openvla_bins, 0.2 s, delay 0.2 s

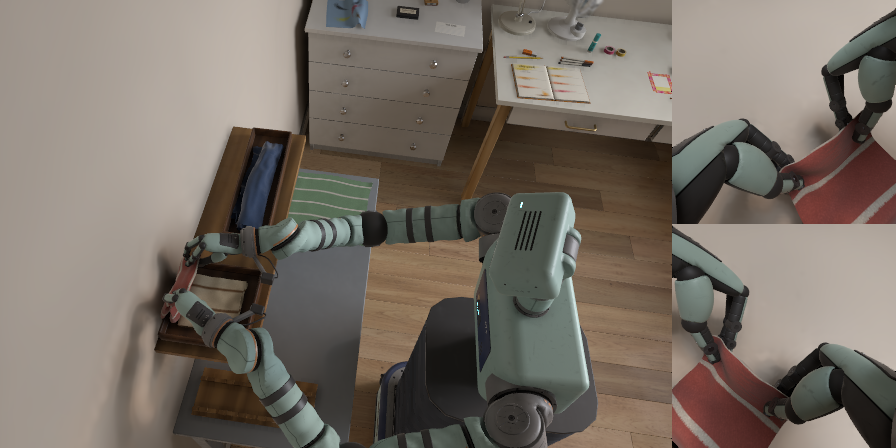R -302 78 1033, -80 47 38, -59 -46 -66, 1, tips 12 27 106, 17 40 105, 2 41 106. L -319 144 986, -66 -8 75, 54 64 55, 0, tips 13 -29 106, 18 -40 105, 2 -38 105. Base. Camera 2111, 4 -55 -83

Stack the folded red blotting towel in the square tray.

137 134 134 128 133 125 0 128 128 128 128 128 128 128 128 128 137 134 134 126 132 125 0 128 128 128 128 128 128 128 128 128 128 128 128
